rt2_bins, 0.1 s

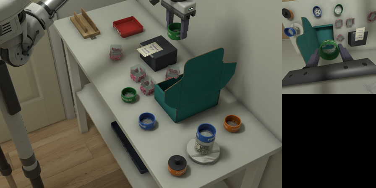R 649 -326 1114, 0 -1 -100, 19 98 -1, 58. Base. Camera -180 -947 1827, 52 49 -70, 68 -73 -1

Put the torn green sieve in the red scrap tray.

0 136 145 123 128 128 130 132 128 128 128
